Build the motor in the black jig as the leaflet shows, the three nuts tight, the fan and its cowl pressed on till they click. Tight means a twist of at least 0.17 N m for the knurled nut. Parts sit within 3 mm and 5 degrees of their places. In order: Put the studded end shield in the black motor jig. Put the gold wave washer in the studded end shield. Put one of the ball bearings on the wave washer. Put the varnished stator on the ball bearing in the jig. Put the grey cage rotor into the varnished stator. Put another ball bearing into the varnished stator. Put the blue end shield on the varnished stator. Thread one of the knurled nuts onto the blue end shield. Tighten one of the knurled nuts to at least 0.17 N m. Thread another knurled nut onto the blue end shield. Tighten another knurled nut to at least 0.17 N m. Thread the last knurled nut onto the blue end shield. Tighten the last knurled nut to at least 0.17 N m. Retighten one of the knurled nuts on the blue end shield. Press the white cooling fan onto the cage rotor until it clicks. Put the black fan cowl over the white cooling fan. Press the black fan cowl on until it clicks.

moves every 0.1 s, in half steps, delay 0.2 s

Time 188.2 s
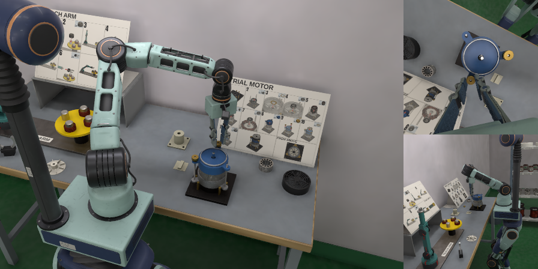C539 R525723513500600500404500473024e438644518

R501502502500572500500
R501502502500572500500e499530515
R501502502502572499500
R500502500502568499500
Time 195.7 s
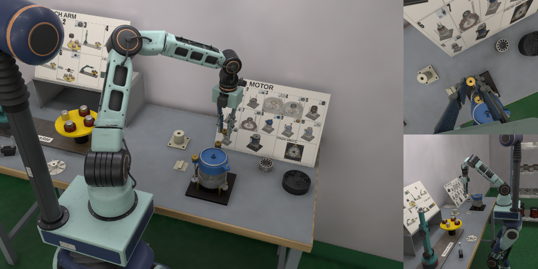C539 R532718524500600501590500457024e451623501

R497452408498464501500e493454439
R498456405498464501500e495454432
R497464403498464501500e498458429
R497472408498466501500
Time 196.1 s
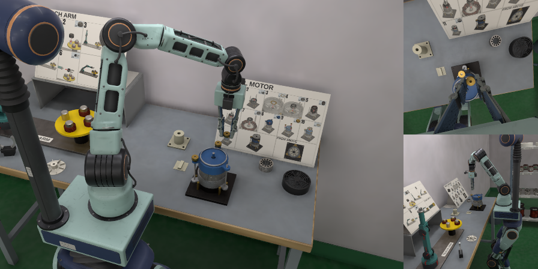C539 R532707504500600501599500483024e449612486

R498490422498472501500
R500508441498478501500
R501526466498484501500
R501534485497490499500
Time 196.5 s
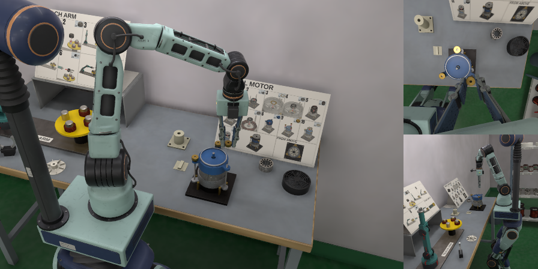C539 R532704487500600501600500505024e450605473

R499528498
R500514500
hold
hold
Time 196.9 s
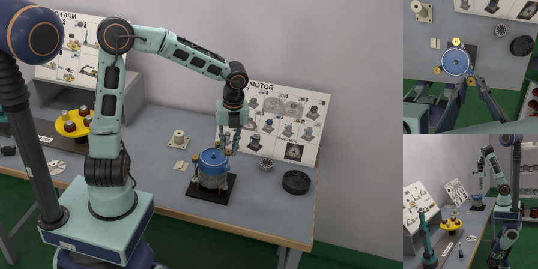C539 R532710485500600500600500509024e452606474

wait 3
R501506502
R501514502
R503524501e507508519
R502528499e507510521
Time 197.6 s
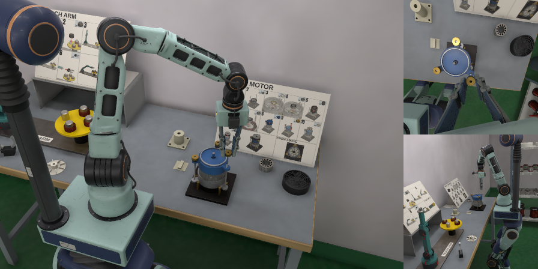C539 R532711485500600500600500509024e452606475

R500532500
R500530500
R500526500
R500520500
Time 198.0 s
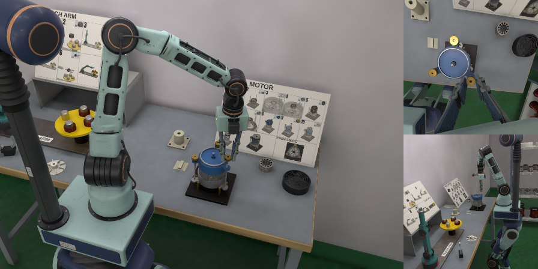C539 R532718485500600500600500509024e454608478

R500516500
R500516500
R500510500
hold
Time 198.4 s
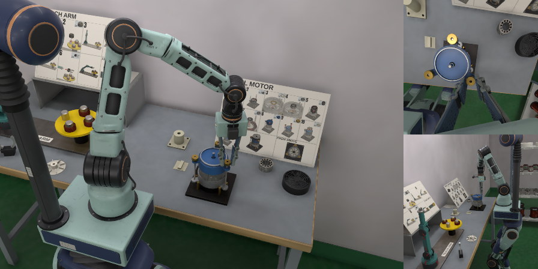C539 R532722485500600500600500509024e456609480

R500500500500498500500
hold
hold
R500500500500544500500e494510524
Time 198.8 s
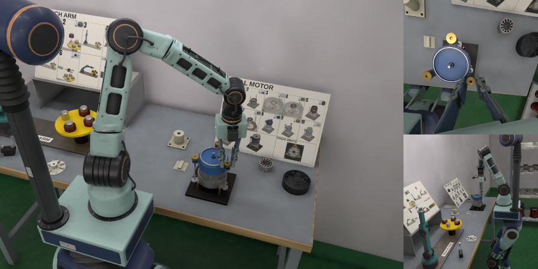C539 R532723485500600500600500510024e456609480

R500500500500590500500
R500500500500606500500e485530554
R500500500500606500500
R500498500500608500500
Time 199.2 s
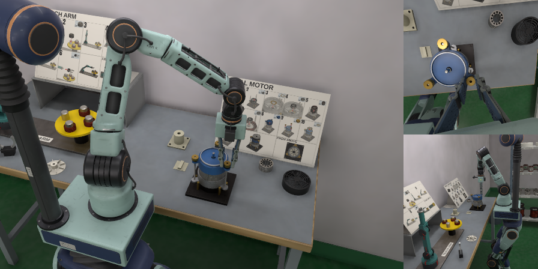C539 R532723485500600500595500468024e454613487

R500498500500606500500e490538555
R500498500500606500500
R500498500500604500500e494546553
R500498500502606499500
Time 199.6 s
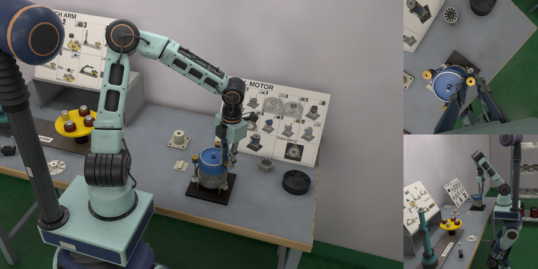C539 R532723485500600500543500410024e451621499

R500498500502606499500e495548546
R500498500500606500500
R501498502500606500500
R501498502502606499500e501550538
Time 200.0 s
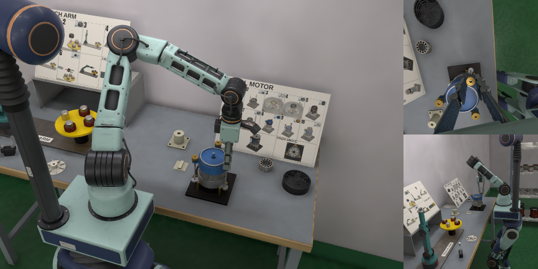C539 R532723485500600500465500406024e451632509

R501498502502606499500
R501498502500606500500
R501498502500604500500e504548528
R501498502502608499500
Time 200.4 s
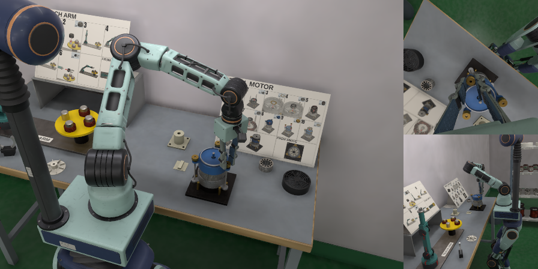C539 R532723485500600500409500459024e451642516

R501498502501606497500e504548524
R501498502502606499500
R501498502500608500500e509546520
R501498502500606500500
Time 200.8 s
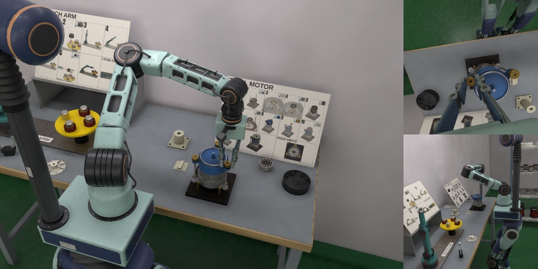C539 R532723485500600500412500547024e453652522

R501498502502606499500e507540514
R501498502502604499500
R501496502502606499500e508540512
R501496502502606499500
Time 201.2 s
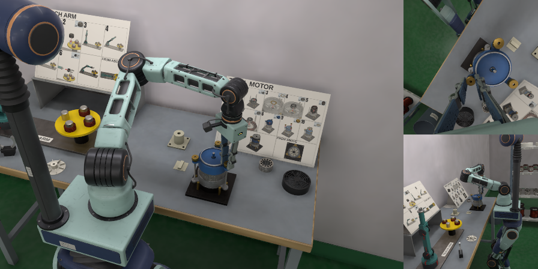C539 R532723485500600500463500593024e455661525

R498496501502598499500e509532507
R498496501502562499500
hold
R500496500500504500500
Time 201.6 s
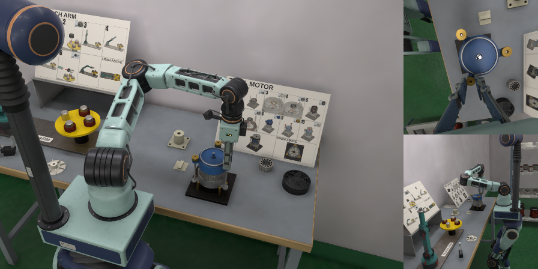C539 R532723485500600500534500594024e457668527

hold
hold
R498498501500500500510
R498498501500500500509
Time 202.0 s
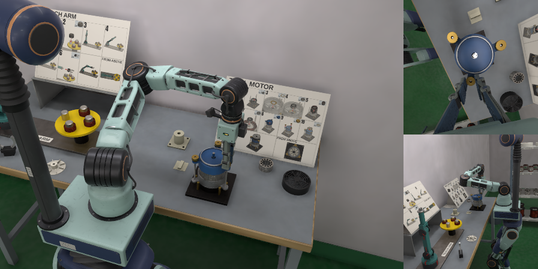C539 R532723485500600500539500592024e457669527

hold
hold
R502500499500492500500
R500500500500452500500
